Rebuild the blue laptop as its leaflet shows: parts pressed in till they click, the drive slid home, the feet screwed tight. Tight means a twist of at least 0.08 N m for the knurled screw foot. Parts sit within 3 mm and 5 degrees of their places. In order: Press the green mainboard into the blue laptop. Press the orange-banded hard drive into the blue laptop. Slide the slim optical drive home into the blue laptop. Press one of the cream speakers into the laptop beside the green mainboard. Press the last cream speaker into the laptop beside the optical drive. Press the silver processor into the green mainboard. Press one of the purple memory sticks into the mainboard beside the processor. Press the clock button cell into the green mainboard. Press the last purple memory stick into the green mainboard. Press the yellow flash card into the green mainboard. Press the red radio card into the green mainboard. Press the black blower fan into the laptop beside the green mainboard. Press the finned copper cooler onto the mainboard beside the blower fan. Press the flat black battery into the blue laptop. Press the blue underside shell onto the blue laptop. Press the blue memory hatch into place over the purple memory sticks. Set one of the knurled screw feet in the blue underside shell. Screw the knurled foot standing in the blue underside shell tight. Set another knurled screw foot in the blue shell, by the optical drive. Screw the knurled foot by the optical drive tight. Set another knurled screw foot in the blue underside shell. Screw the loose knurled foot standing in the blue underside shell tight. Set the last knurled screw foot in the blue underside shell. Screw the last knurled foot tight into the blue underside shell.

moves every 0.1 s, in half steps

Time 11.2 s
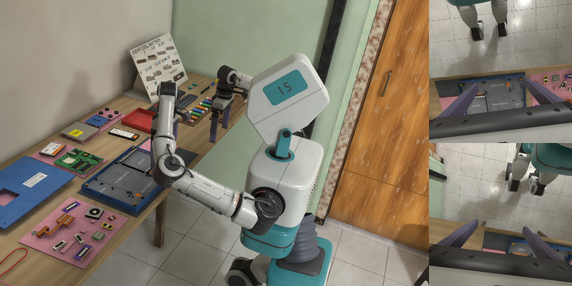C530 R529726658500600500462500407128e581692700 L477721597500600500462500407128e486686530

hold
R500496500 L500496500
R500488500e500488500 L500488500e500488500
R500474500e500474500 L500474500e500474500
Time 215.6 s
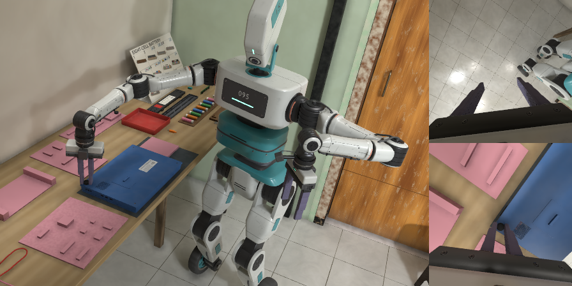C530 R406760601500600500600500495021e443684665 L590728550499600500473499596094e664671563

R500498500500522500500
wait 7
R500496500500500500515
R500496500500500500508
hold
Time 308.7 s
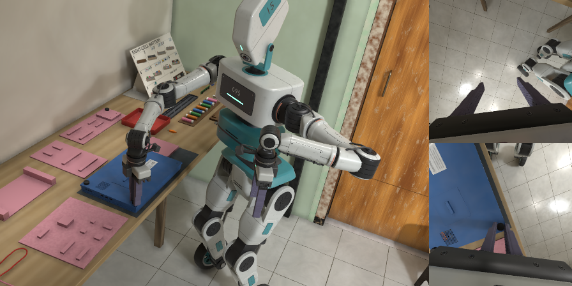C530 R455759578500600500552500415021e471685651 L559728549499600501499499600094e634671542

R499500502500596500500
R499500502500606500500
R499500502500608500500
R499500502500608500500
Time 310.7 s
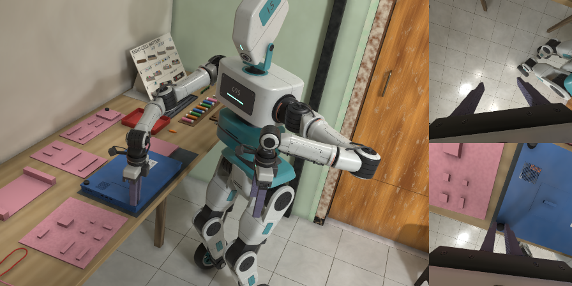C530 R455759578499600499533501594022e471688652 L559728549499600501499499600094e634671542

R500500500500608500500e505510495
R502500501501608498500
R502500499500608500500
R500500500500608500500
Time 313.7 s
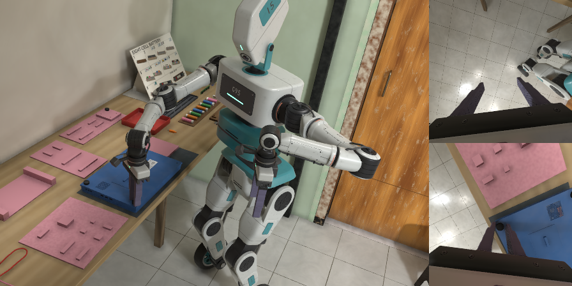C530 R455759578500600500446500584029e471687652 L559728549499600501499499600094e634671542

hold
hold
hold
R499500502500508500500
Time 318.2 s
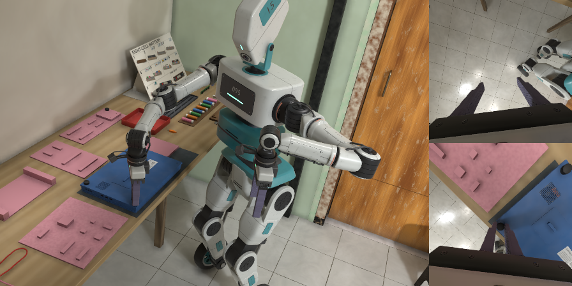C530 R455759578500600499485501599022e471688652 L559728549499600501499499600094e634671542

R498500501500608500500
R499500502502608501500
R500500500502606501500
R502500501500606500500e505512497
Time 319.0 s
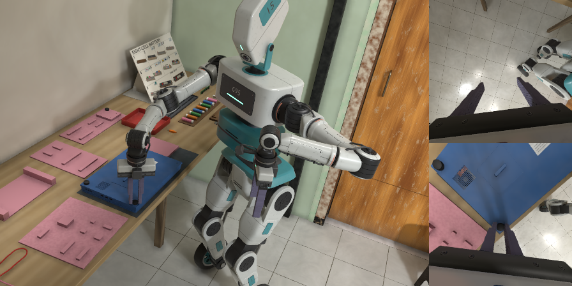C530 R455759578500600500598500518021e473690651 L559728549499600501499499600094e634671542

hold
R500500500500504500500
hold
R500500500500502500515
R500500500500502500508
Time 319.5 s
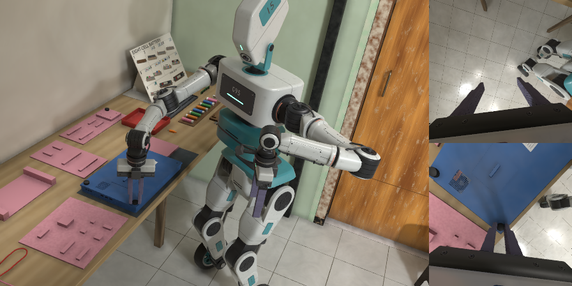C530 R455759578500600500599500514021e473690651 L559728549499600501499499600094e634671542

hold
hold
hold
hold
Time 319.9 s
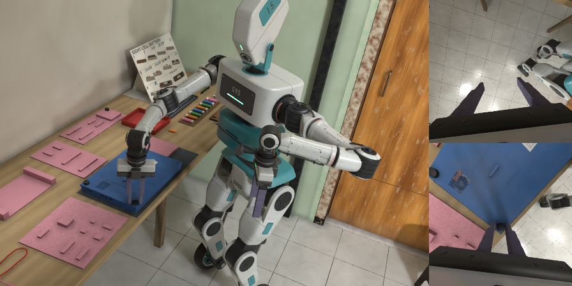C530 R455759578500600500599500513029e473690651 L559728549499600501499499600094e634671542

R500500500500492500500
R498500499500452500500
R498500499500412500500
R500500500500394500500
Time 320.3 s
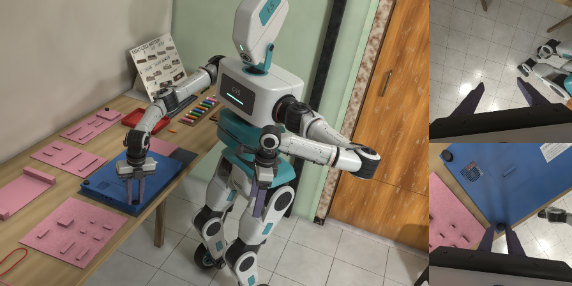C530 R455759578500600500589500546029e473690651 L559728549499600501499499600094e634671542

R500500500500390500500
R500500500500390500500
R500500500500390500500
R500500500500390500500
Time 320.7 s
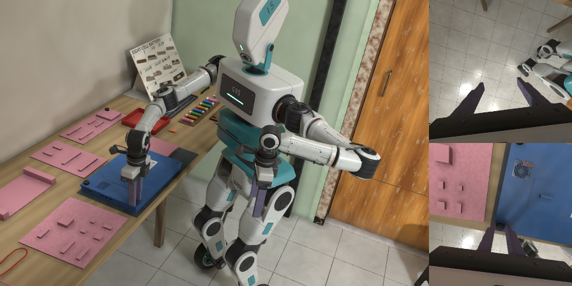C530 R455759578500600500525500597029e472688651 L559728549499600501499499600094e634671542

R501500498498392499500
R501500498498400499500
R500500500500416500500
R500500500500450500500
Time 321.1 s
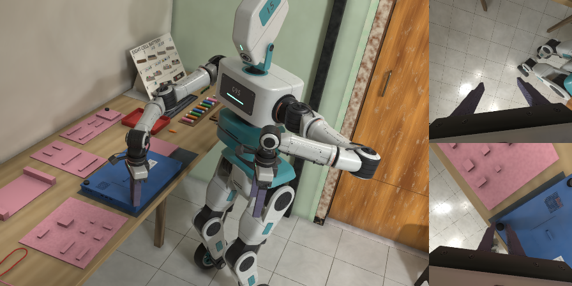C530 R455759578500600500453500589029e472687652 L559728549499600501499499600094e634671542

R500500500
hold
hold
R500500500500500500481
hold
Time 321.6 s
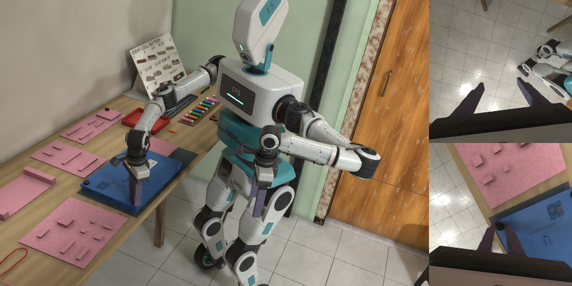C530 R455759578500600500447500585029e471687652 L559728549499600501499499600094e634671542

hold
hold
hold
hold
R499500502500508500500
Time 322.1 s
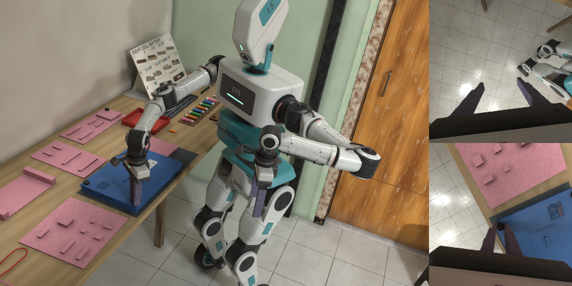C530 R455759578500600499447501585021e471687652 L559728549499600501499499600094e634671542

R499500502500544500500
R499500502500584500500
R498500501502604501500
R498500501502608501500
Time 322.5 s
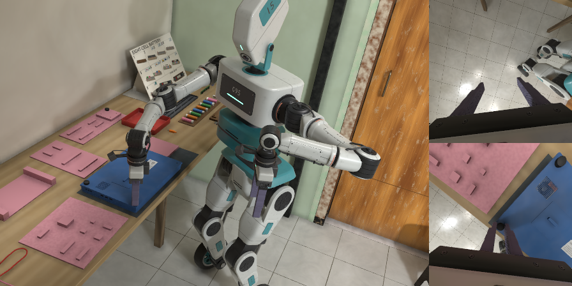C530 R455759578500600499496501600022e471688652 L559728549499600501499499600094e634671542

R499500502500608500500
R502500501500606500500
R500500500501606498500e509512496
R502500501501608498500
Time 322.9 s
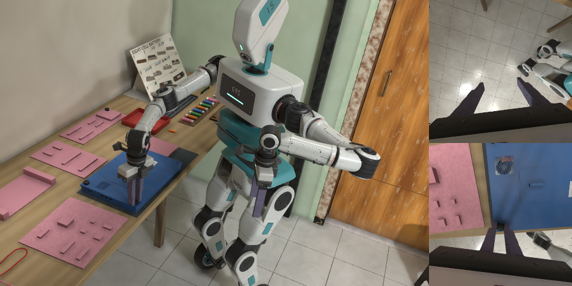C530 R455759578500600500569500573022e472689651 L559728549499600501499499600094e634671542

R501500498500608500500
R500500500500600500500
R500500500500562500500
R498500499500524500500
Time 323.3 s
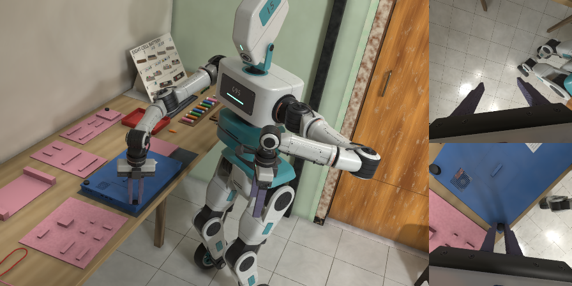C530 R455759578500600500599500515021e473691651 L559728549499600501499499600094e634671542

hold
hold
R498500499500500500514
R498500499500500500508
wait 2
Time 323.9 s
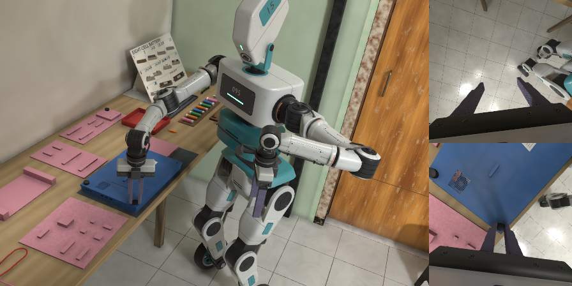C530 R455759578500600500599500512021e473691651 L559728549499600501499499600094e634671542

hold
hold
R502500499500492500500
R502500501500452500500
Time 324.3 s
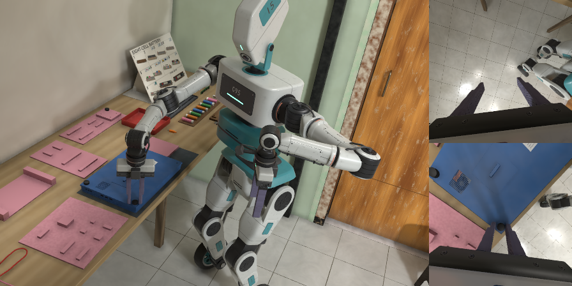C530 R455759578500600500599500515029e473690651 L559728549499600501499499600094e634671542

R500500500500412500500
R500500500500394500500
R500500500500390500500
R500500500500390500500
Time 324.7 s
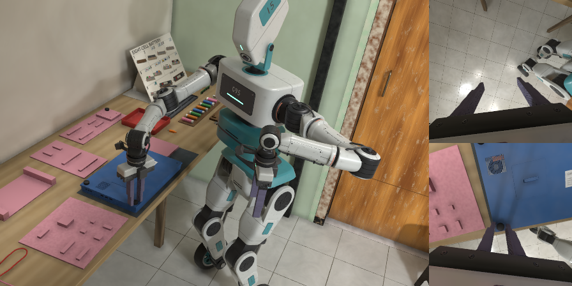C530 R455759578500600500563500578029e473689651 L559728549499600501499499600094e634671542

R500500500500390500500
R500500500500390500500
R500500500499392502500
R500500500498400499500
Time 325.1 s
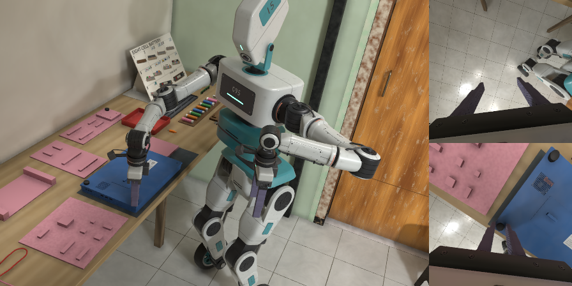C530 R455759578499600500485500599029e472688651 L559728549499600501499499600094e634671542

R500500500500414500500
R500500500500448500500
hold
R500500500500498500500
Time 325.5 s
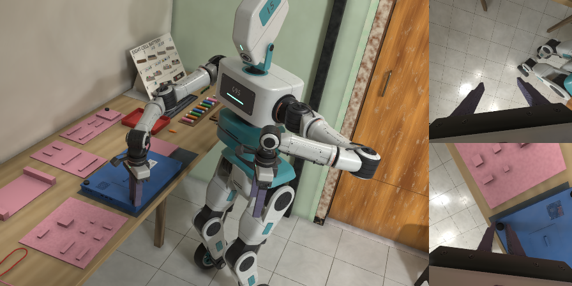C530 R455759578500600500447500585029e471688652 L559728549499600501499499600094e634671542

hold
R500500500500500500481
hold
hold
hold
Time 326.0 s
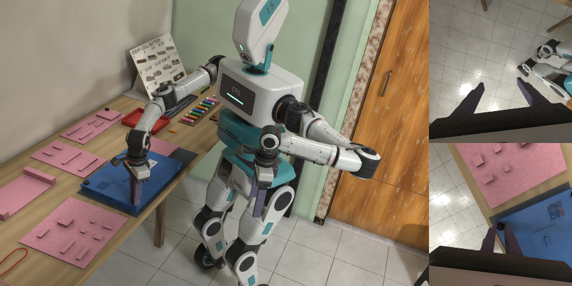C530 R455759578500600499447500584021e471688652 L559728549499600501499499600094e634671542

hold
hold
R499500502500524500500
R499500502500566500500
R498500499500596500500
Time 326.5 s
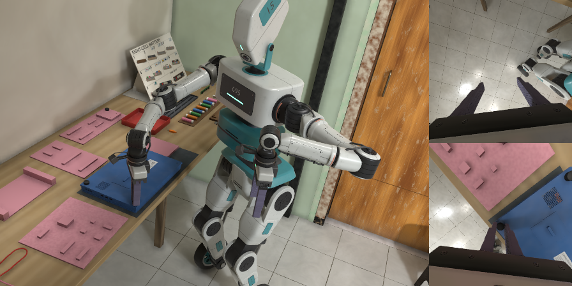C530 R455759578500600499476501597022e471688652 L559728549499600501499499600094e634671542

R498500499500606500500
R499500502500608500500
R499500502500608500500
R500500500501606498500
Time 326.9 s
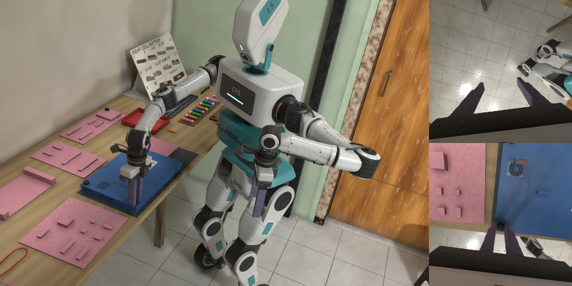C530 R455759578499600500553501585022e471689652 L559728549499600501499499600094e634671542

R500500500501606498500
R502500499500606500500
R501500498500608500500
R500500500500584500500
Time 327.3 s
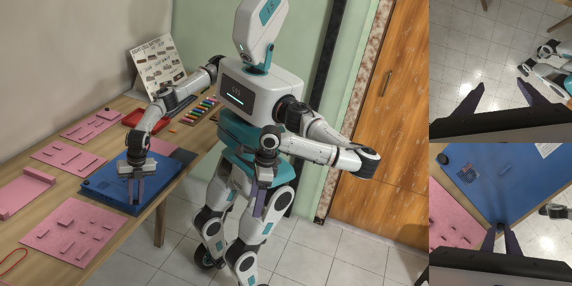C530 R455759578500600500597500524022e472689651 L559728549499600501499499600094e634671542

R498500501500542500500
hold
R500500500
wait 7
R500500500500500500514
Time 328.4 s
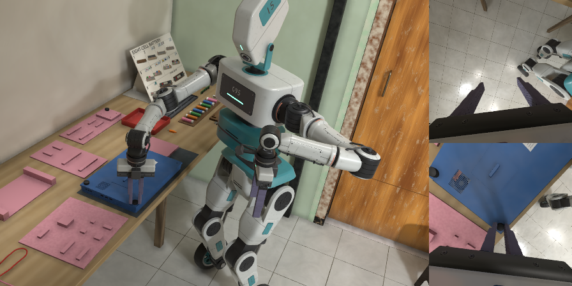C530 R455759578500600500599500514021e472690651 L559728549499600501499499600094e634671542

R500500500500500500512
hold
hold
hold
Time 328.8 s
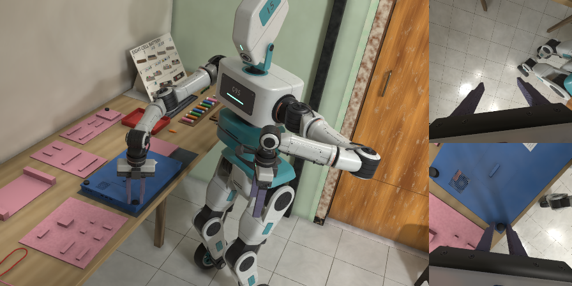C530 R455759578500600500599500514033e472690651 L559728549499600501499499600094e634671542

hold
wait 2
R500500500500474500500
R500500500500426500500
R500500500500392500500
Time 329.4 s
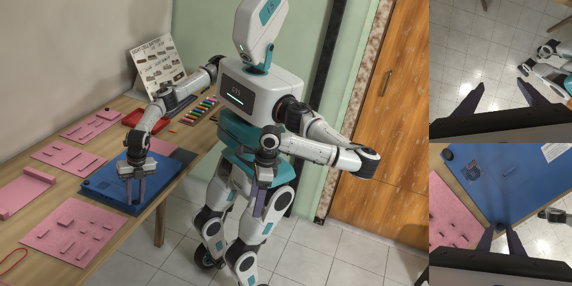C530 R455759578500600500588500548033e472689651 L559728549499600501499499600094e634671542

R500500500500382500500
R500500500500382500500
R500500500500382500500
R500500500500382500500
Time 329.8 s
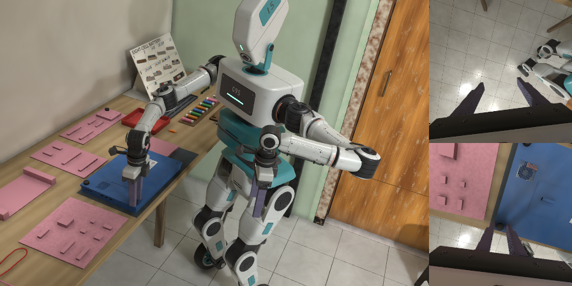C530 R455759578500600500517500599033e472688651 L559728549499600501499499600094e634671542

R501500498500382500500
R499500498500382500500
R500500500500382500500
R500500500500382500500
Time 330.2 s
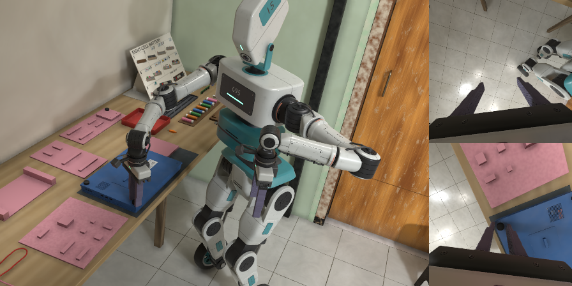C530 R455759578500600501434499575033e472687651 L559728549499600501499499600094e634671542

R500500500500382500500
R500498500500382500500
R500500500500382500500
R498500499501408498500
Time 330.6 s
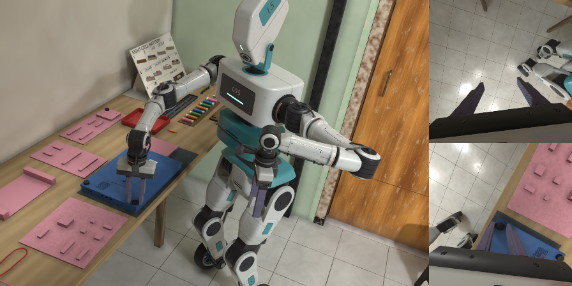C530 R455759578499600500400499497033e471686651 L559728549499600501499499600094e634671542

R500500500501456498500
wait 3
R500500500500500500500
hold
hold
R500500500500500500467
hold
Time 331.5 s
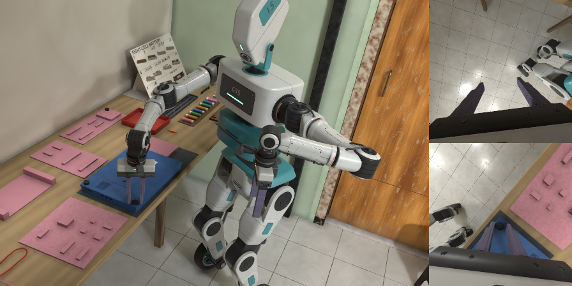C530 R455759578500600500401500486033e471685651 L559728549499600501499499600094e634671542

hold
hold
hold
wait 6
R500500500500508500500
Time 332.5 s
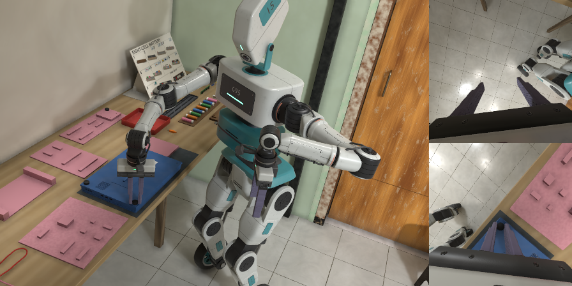C530 R455759578500600500401500487021e471685651 L559728549499600501499499600094e634671542

R500500500500520500500
R500500500500528500500
R500500500500494500500
hold
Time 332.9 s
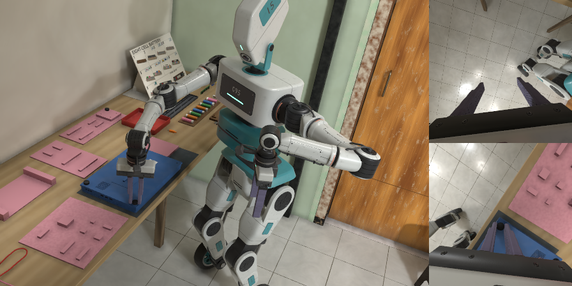C530 R455759578500600500400500494021e471685651 L559728549499600501499499600094e634671542

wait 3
R500500500500500500515
R500500500500500500512
hold
hold
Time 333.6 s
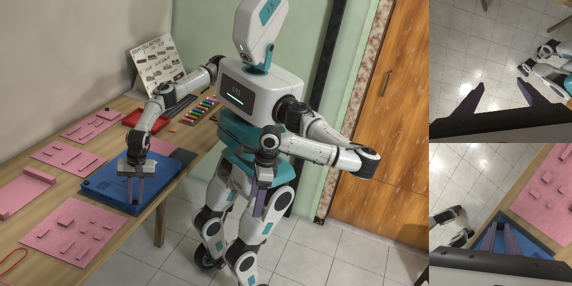C530 R455759578500600500400500491033e471685651 L559728549499600501499499600094e634671542

hold
hold
hold
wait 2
R500500500500498500500
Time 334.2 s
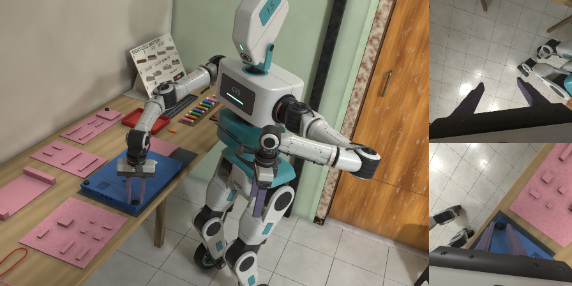C530 R455759578500600500400500491033e471685651 L559728549499600501499499600094e634671542

R500500500500496500500
R500500500500496500500
hold
hold
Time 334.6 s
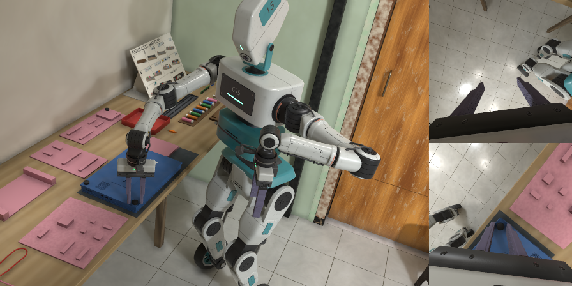C530 R455759578500600500401500488033e471685651 L559728549499600501499499600094e634671542

hold
hold
R500500500500500500467
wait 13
R500500500500502500500
